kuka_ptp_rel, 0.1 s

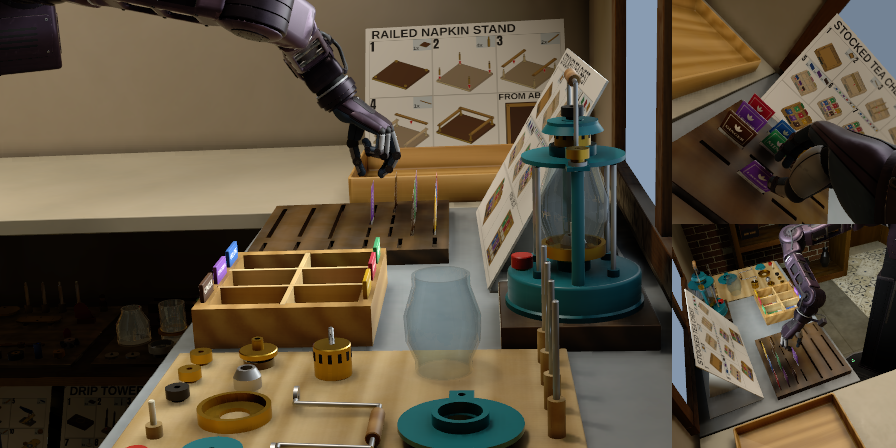R joints 74 50 -100 99 41 -74 100, 528 -247 923, -5 3 -100, 80 -60 -6, 18, tips 12 24 104, 20 55 105, 5 55 105, -8 34 55, -18 33 50. Torso joints 754. Base. Camera -390 -1686 1263, 49 84 -24, 85 -52 -6

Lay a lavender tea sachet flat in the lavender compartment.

PTP_REL {A1 -0.97, A2 -0.39, A3 -0.14, A4 -0.55, A5 -1.28, A6 0.53, A7 0.79}
GRIP(10.1)
SET_thumb({thumb_x -0.1, thumb_y 2.5, thumb_z 0.0})
SET_index({index_x 0.0, index_y -2.0, index_z 0.0})
SET_middle({middle_x 0.0, middle_y -2.0, middle_z 0.0})
